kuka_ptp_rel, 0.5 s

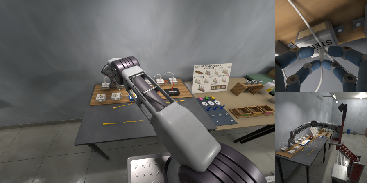R joints -28 75 49 -37 42 -14, 1004 307 81, 47 -20 -86, 39 92 0, 22, tips 18 -19 131, 18 19 130, -18 9 145, -18 -8 144. Torso joints 517. Base. Head -6 45. Camera 232 182 692, 71 -7 -70, -10 -100 0

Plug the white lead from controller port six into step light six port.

PTP_REL {A1 0.00, A2 0.06, A3 -0.09, A4 0.03, A5 0.03, A6 -0.05}
SET_middle({middle_x 0.0, middle_y 25.0, middle_z 6.5})
SET_ring({ring_x 0.0, ring_y -25.8, ring_z 6.7})
